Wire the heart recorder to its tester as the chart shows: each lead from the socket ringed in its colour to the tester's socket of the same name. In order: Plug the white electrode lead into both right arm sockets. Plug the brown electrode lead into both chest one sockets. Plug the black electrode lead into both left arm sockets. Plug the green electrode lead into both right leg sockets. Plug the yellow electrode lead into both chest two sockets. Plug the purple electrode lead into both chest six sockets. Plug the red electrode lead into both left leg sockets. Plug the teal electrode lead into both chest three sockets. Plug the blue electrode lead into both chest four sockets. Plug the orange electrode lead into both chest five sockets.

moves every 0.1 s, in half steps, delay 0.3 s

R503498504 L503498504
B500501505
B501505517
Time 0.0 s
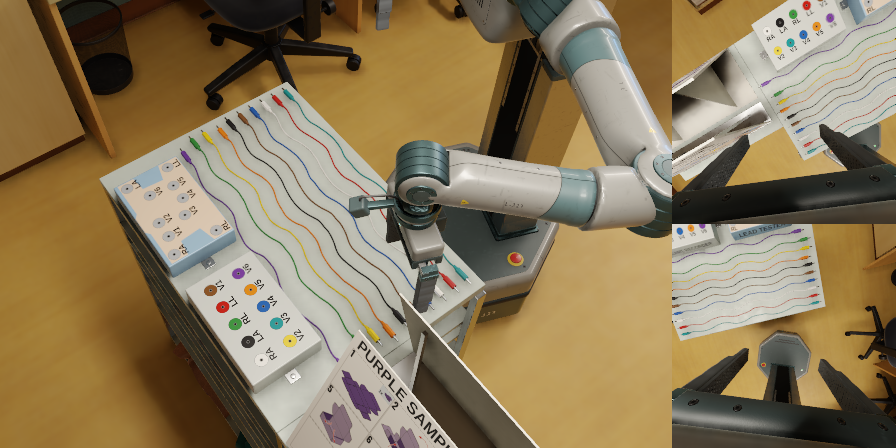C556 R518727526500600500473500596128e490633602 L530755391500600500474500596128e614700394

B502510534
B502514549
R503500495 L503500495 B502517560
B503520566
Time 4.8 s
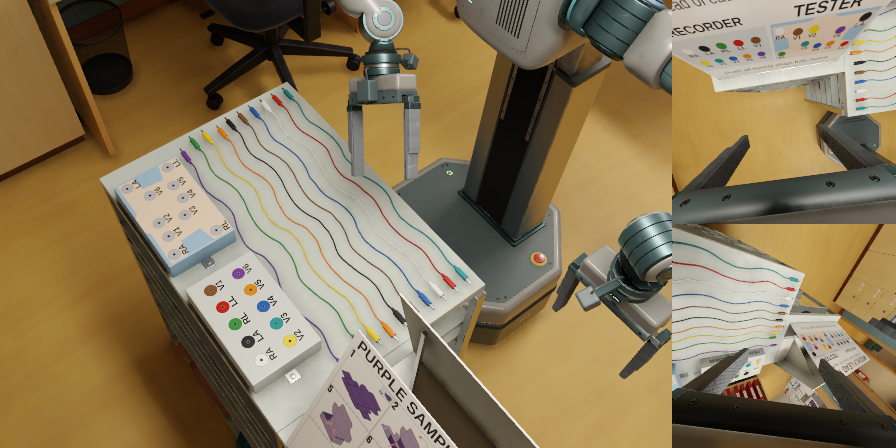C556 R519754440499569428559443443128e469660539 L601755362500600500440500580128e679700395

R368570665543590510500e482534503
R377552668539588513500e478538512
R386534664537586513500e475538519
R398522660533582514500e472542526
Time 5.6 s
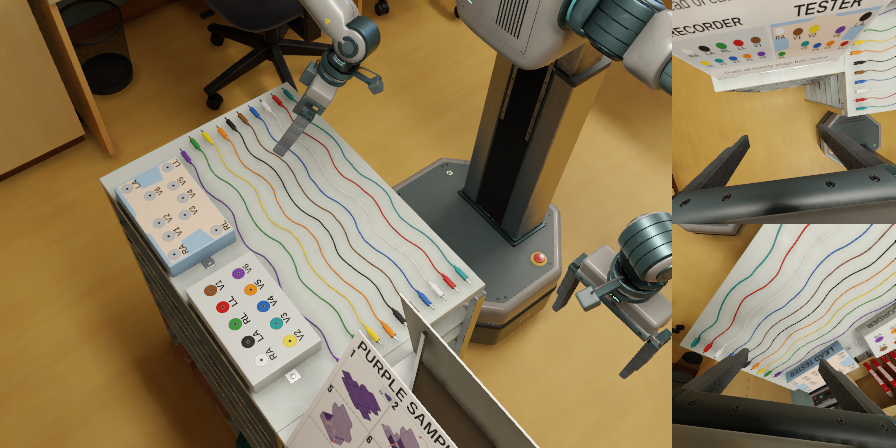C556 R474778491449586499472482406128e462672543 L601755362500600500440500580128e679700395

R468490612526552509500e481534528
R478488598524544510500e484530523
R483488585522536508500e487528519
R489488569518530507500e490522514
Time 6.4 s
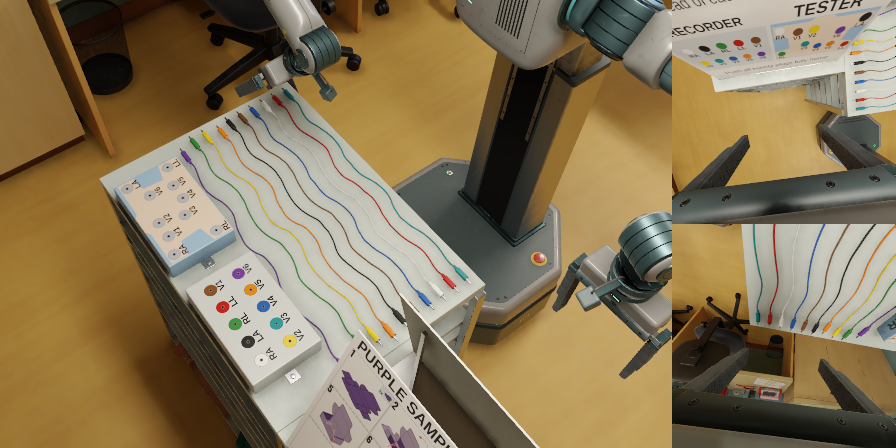C556 R461776527455573552423499436128e454682555 L601755362500600500440500580128e679700395

hold
hold
hold
hold
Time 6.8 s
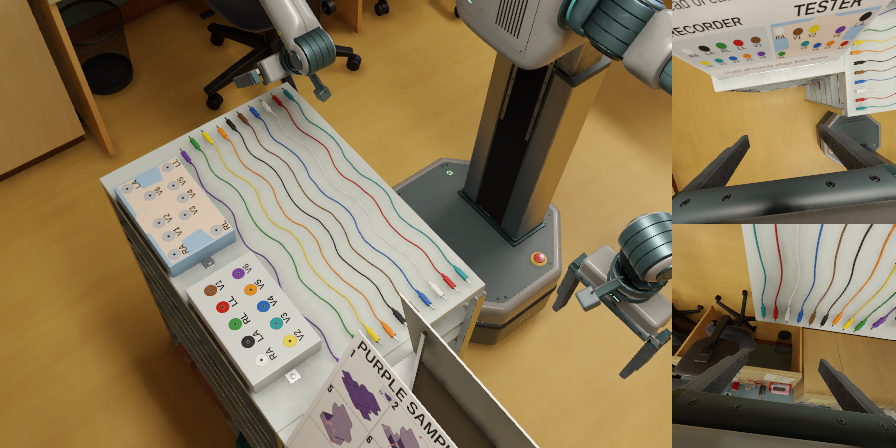C556 R461775531458571557420500440128e454684556 L601755362500600500440500580128e679700395

R501498506
hold
hold
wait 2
L499496504500502500500
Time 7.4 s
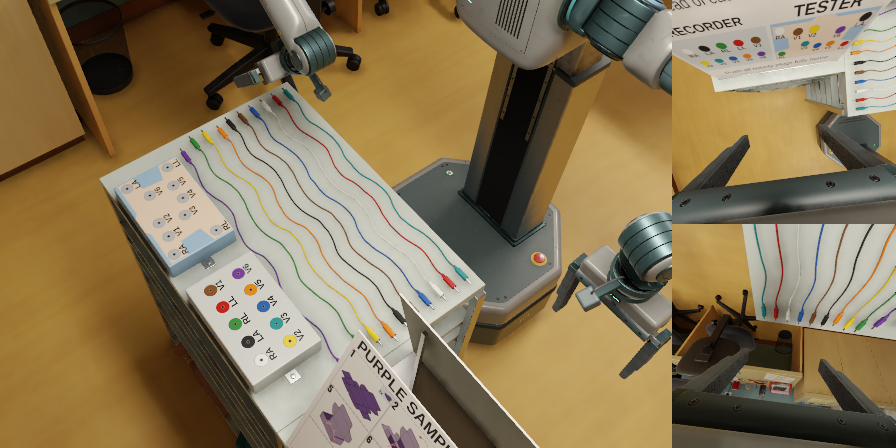C556 R461775531457570557420500440128e454684556 L601755362500600500440500580128e679700395

L493496505500504498500
L487496508499508494500
L478498510497512493500
L470498514496516489500
L463498517495522487500
L455498523495526485500
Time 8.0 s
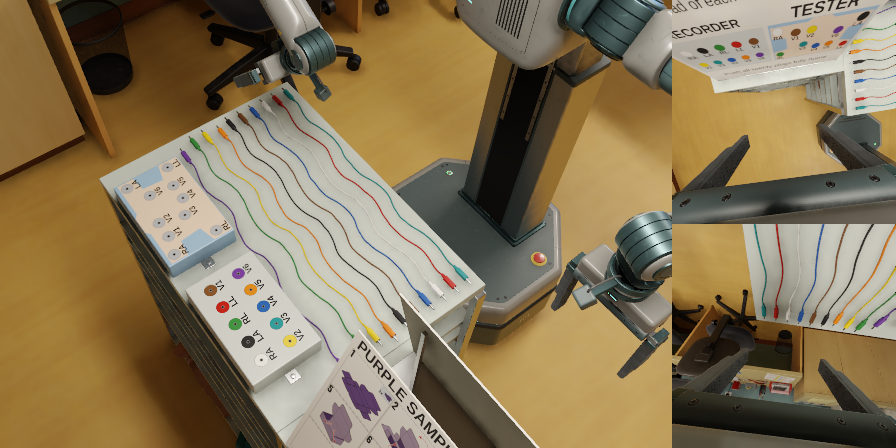C556 R461775531457570557420500440128e454684556 L600755362501600500442501582128e678699395

L450500526495530483500
L443502531496532480500
L440504536496536476500
L434506541495540474500
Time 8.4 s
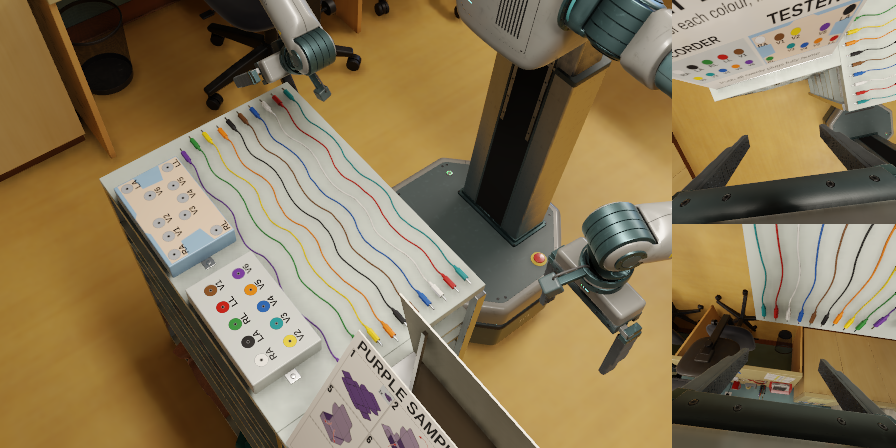C556 R461775531457570557420500440128e454684556 L594755365509600497452507588128e670695391

L433510545495542474500e388458478
L432514551495546474500e377462482
L431516556495546472500e373464487
L432520560497548472500e366470493
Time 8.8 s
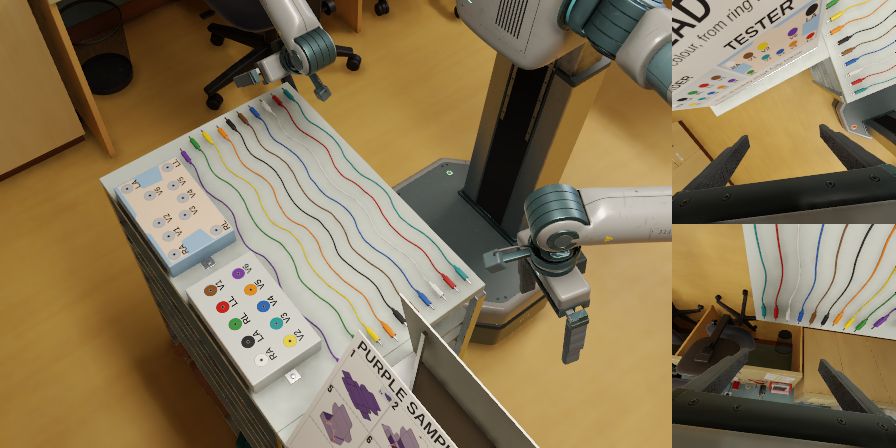C556 R461775531457570557420500440128e454683556 L584756370521597491473514595128e655689387

L433522564496548470500e361476498
L437526565496548470500e362484503
L442528568497548472500e362488512
L444528572499548472500e365492517
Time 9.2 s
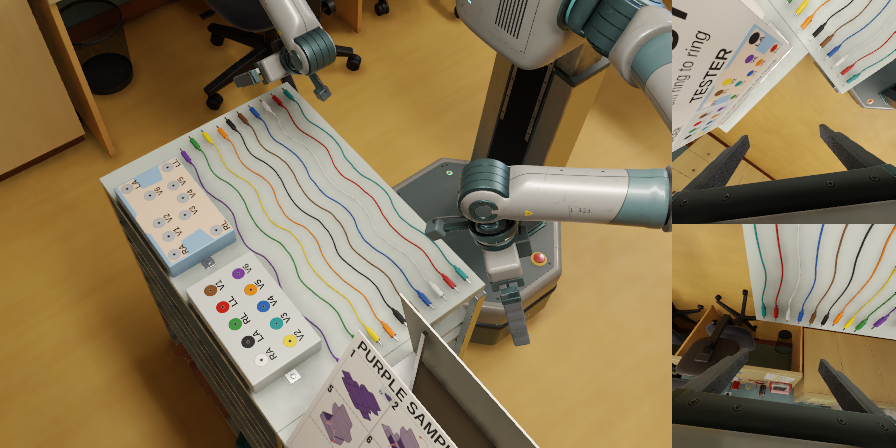C556 R461775531457570557420500440128e454683556 L572759379533593481503519598128e634682384

L449528573499548472500e368496523
L454528572499546474500e375502528
L460530569500542476500e382508532
L464528566500540478500e391510535
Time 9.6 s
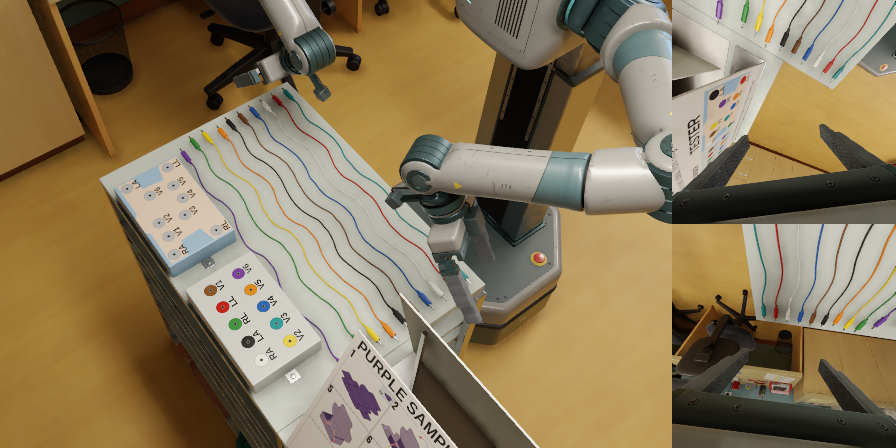C556 R461775531457570557420500440128e454683556 L562764390541585468534518592128e611680386

L469526563500536478500e399512535
L474524558498534480500e409512535
L479522551499530484500e423514533
L482518546499526486500e433514531
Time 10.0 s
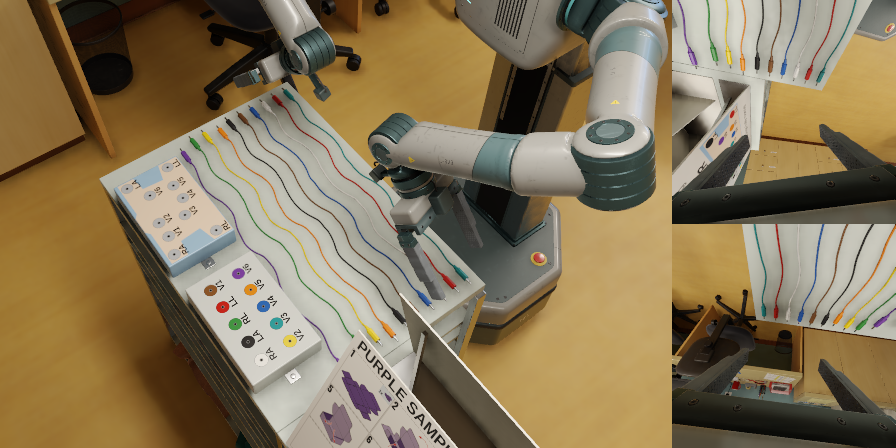C556 R461775531457570557420500440128e454684556 L554769401544578456559511580128e590680391

L487514539500522488500e446510526
L492512532500516490500
L494508522500512492500
L497504515
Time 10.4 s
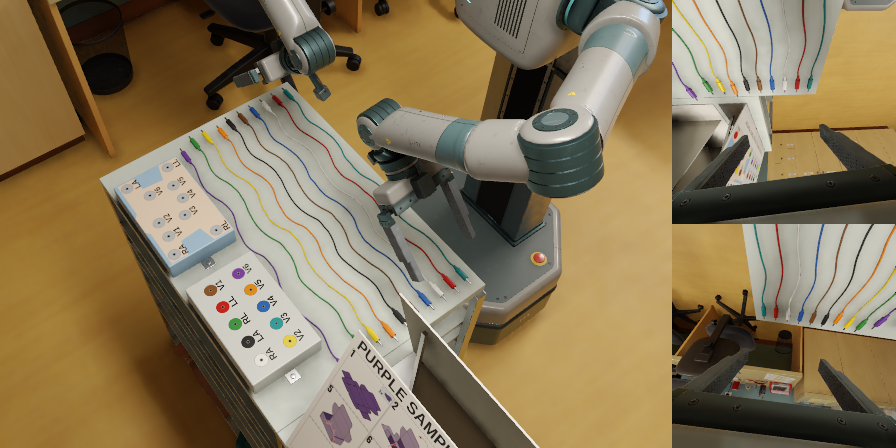C556 R461775531458571557420500440128e454683556 L550773410543573447574504567128e576682397

hold
L503500504500502500500
hold
hold
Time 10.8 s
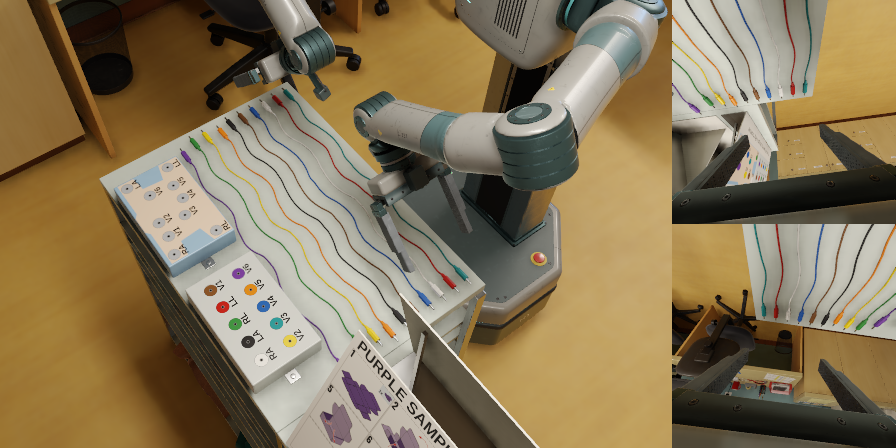C556 R461775531458571557420500440128e454683556 L548775415543571444580500561128e570683400

hold
hold
hold
hold
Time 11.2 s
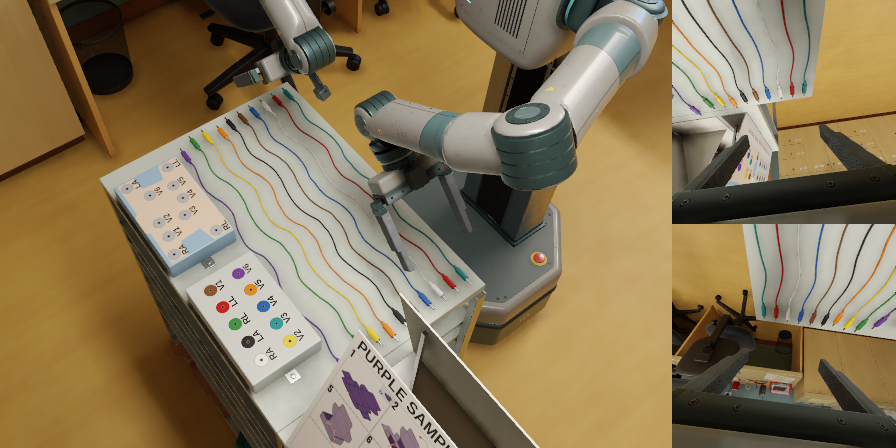C556 R461775531458571557420500440128e454683556 L548775415542571443580500560128e569683400

L502496502
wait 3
R502528502500498500460 L504528501500500500460
R504560501500498498460 L506558501500498500460
R504596501500498498460 L506594501500498500460
R504610499500500498460 L504610499500500500460
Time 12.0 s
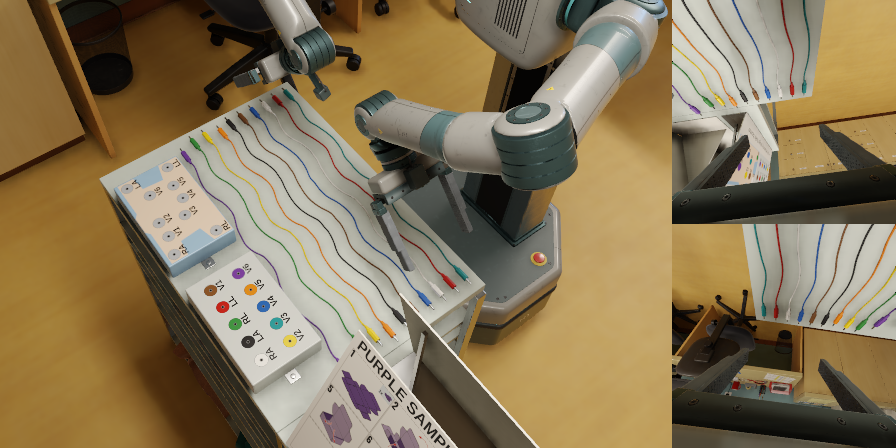C556 R461775531457571557420500440127e454683556 L548775415542571443580500560128e570683400

R504606499498500500460 L504606501500500500460e475574507
R504586501498500500469 L504586501500500502473
R504552501 L503552504
hold
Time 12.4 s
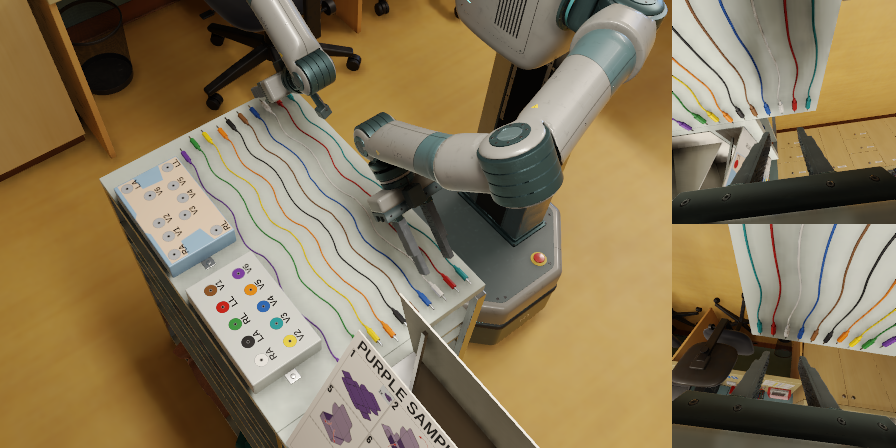C556 R461791531458571557420501440044e453693553 L549791415543570444580499561037e567693400

hold
hold
hold
hold
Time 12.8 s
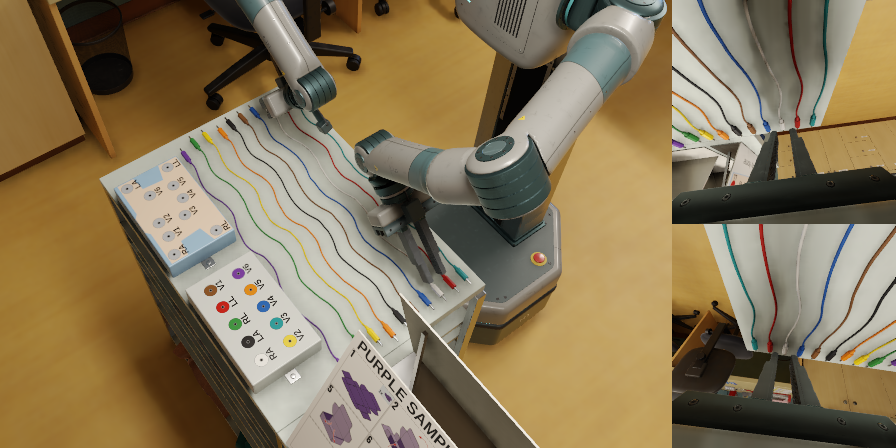C556 R462800531458571556420500440022e453702551 L549800415543571444579500561021e564701401

hold
hold
R502498500
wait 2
R496510509 L506510491
R489522518500500502500 L511520484500502498500
R486532521 L515532481
R489534516 L512534486
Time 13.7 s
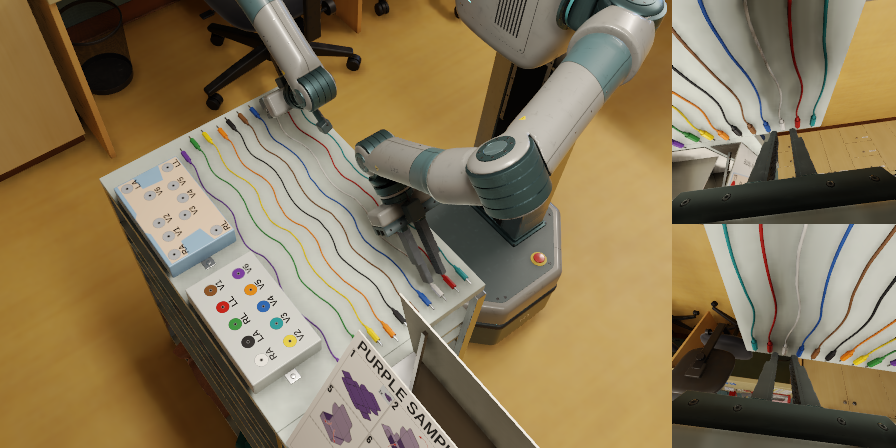C556 R462800531458571556420500440022e453702551 L549800415543571444579500561021e564701401

R496530509 L509532492
R499524504 L504524497
L502514500
R502508502500500500500
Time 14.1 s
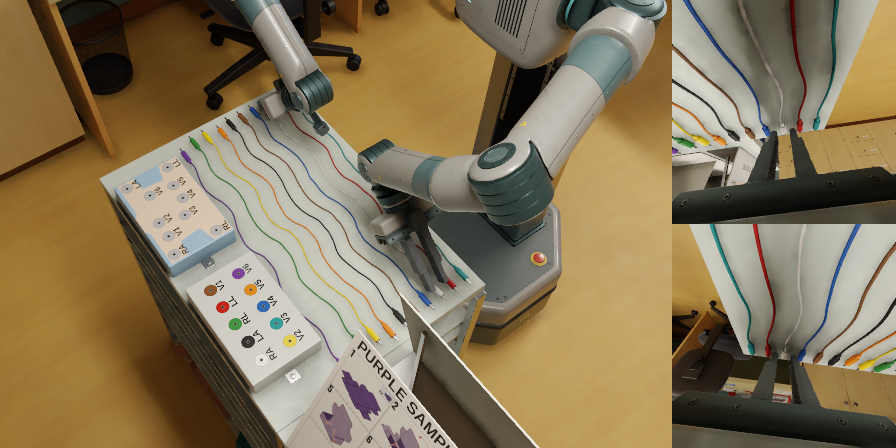C556 R460805534457571556420500440022e452705552 L551805412543570443580499560021e566704400

hold
R500508502500500498479 L500506500500500500478
hold
hold
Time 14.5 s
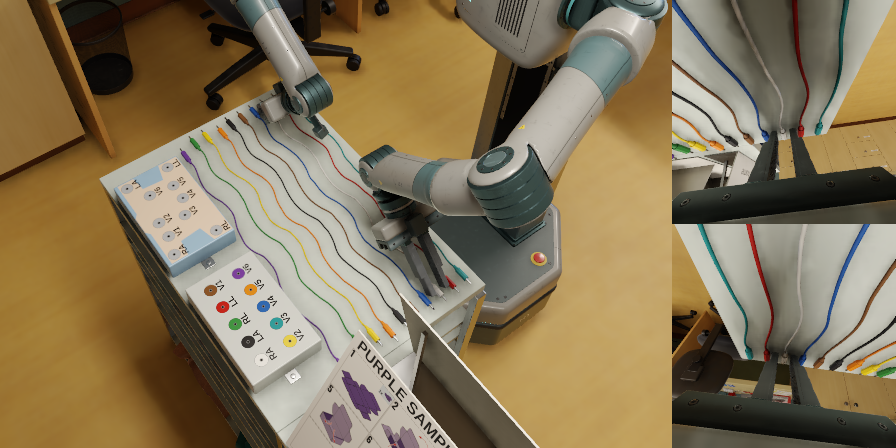C556 R459807534457570556420500440021e453707552 L551807412543570443580500560021e565706400

hold
hold
hold
R500478502496502499500e496476511 L502478500503498506500e502506500
R500446500490506500500e493452526 L500446500504494509500e527452483
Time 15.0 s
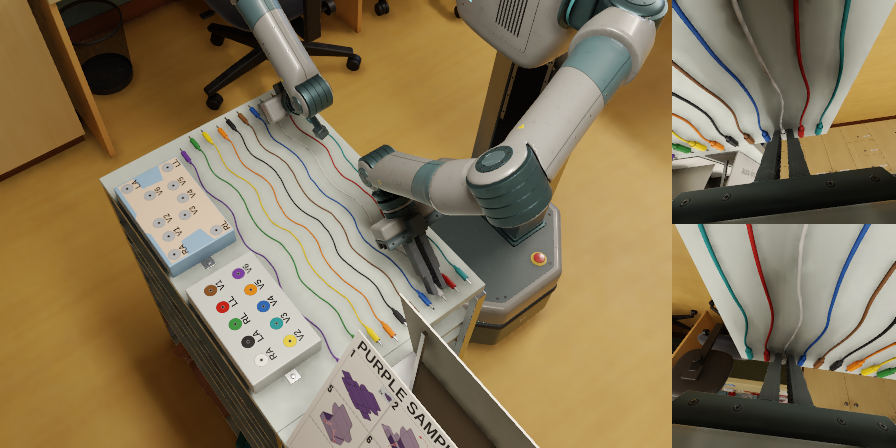C556 R459807534457570557420500440010e453707552 L551807412543570443580500560011e565706401

R498404490482512501500e488422547 L490404500506490519500
R500380480474516501500e492408554 L480378504507484525500
R498372466467520500500 L467370508508480531500
R495374454464524501500 L457374508511476535500
R492380447461526499500 L449380508511476539500
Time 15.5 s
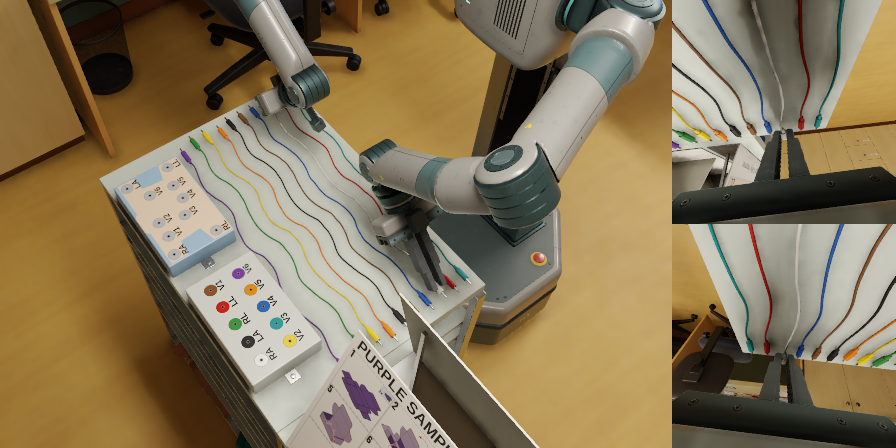C556 R459800533459573554419497442010e451700556 L550800411541573445578503562011e569700398

R491386443459526500500 L444386506511474539500
R487394439459524500500 L441394501509474539500
R482402434460524501500 L438402493509474539500e551450492
R473414424460526501500 L431414480512476541500e550462493
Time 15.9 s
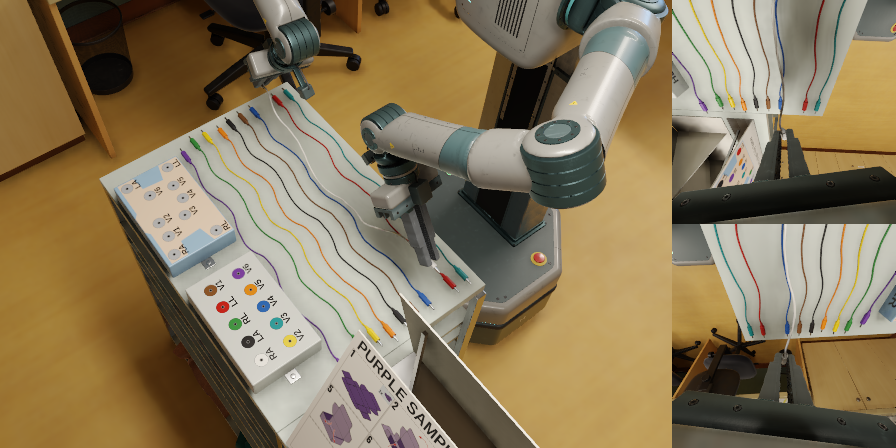C556 R458779526465583543412486455010e451685567 L543778413531583454568514572011e580684394

R464424415458526502500 L425424469512476541500
R456436407457526500500e505482507 L420436456512474541500
R447444400457524500500e504490499 L417444446510474541500
R439452391458524502500e502498487 L411452437510474541500
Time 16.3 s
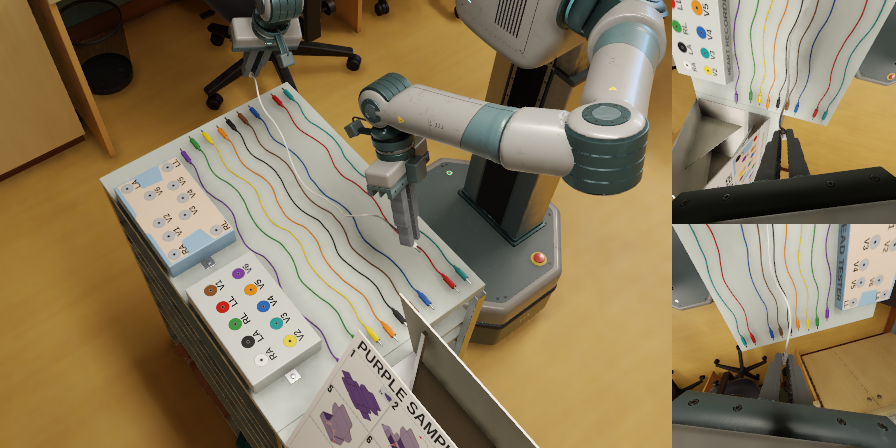C556 R455762515470592526406477473010e452676575 L532761412517592464552523582011e590675393

R434462386458524502500e500508478 L407460430510476543500
R429470381458524502500 L406470422510476541500
R424478378458524502500 L405478416508476541500
R422484376458524502500 L405486414507476539500e495530493
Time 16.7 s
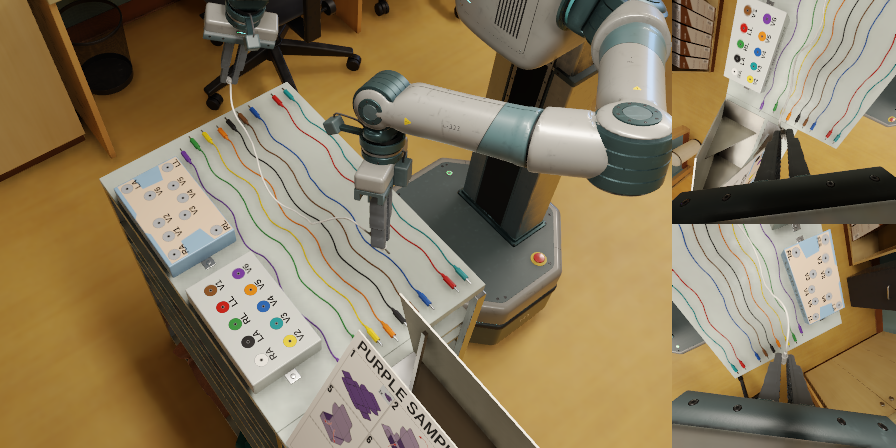C556 R446751498473596508404473494010e453673576 L518751403500596472532527591011e596673391

R424492376458524502500 L405490414507476539500e489532494
R426498378458524504500 L405496414508476541500e485536495
R430502377458524504500 L407502418510476541500e483544495
R436510378458524504500 L410510423510476543500e480552493
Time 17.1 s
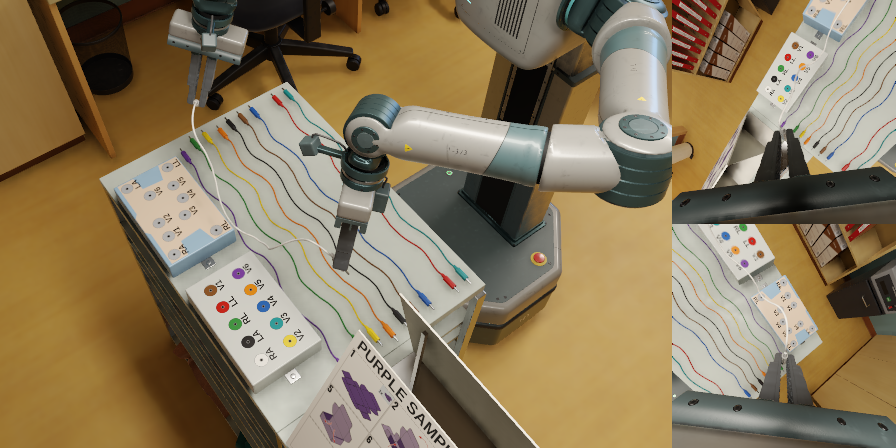C556 R433747477473595489404474515010e452677570 L501747389482595477512526596011e598677389

R447518382456524502500 L416518434510476543500e482556493
R467534388456524502500 L428534451508474543500e488558492
R487550399456526502500 L441550468508474541500e499558492
R519572417460524501500 L461572497507476539500
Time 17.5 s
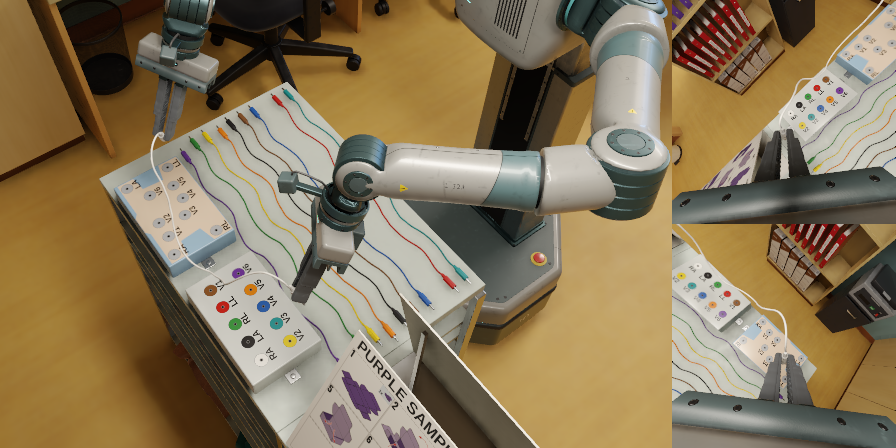C556 R420747456469590471408480534010e453683560 L485747375463591479493520598011e595683388

R543592437462522503500 L480590522509480535500
R558608450466518502500e500582478 L493608538508482531500
R553616457472514501500 L493614538507486527500
R528618464482510499500 L486618521506490519500
